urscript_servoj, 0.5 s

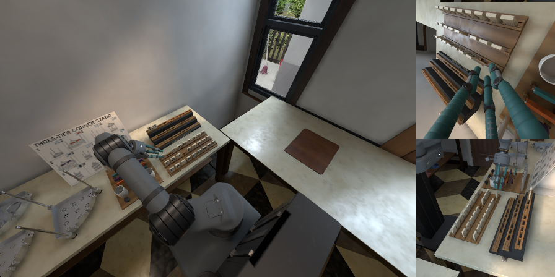R joints -63 55 68 66 -63 73 -45, 591 26 82, -2 -61 -79, -86 42 -30, 26. Torso joints 779. Base. Camera -1 118 829, 49 -42 -76, -65 -76 0
servoj([-1.1061, 0.9630, 1.1888, 1.1460, -1.1074, 1.2787, -0.7785])
rq_move(203)
set_torso([0.779])
set_base([0.000, 0.000, 0.0000])

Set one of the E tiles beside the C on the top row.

servoj([-1.0962, 0.9792, 1.2364, 1.1420, -1.1160, 1.2256, -0.7416])
set_base([0.000, 0.000, -0.0001])
